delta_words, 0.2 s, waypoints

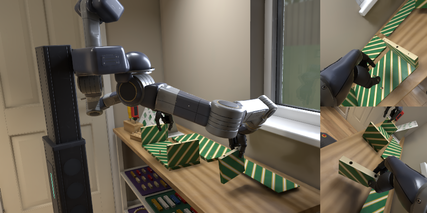R 288 432 1086, 1 100 0, -56 0 83, 4, tips 15 32 124, 16 57 125, 6 45 63, -10 43 56, -22 41 51. L 1 395 1399, 0 100 0, -99 0 -15, 19, tips 15 -23 125, 15 -70 126, 7 -44 74, -10 -40 65, -22 -39 59. Base. Camera 1330, -1 20 98, 100 6 0

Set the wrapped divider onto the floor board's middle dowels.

R up 4 near 1 tipaway 0 close 4t504528489i506472486m500500500r500499500l500500500 L near 1 tipaway 0 open 1t501501500i500500500m500500500r500500500l500500500
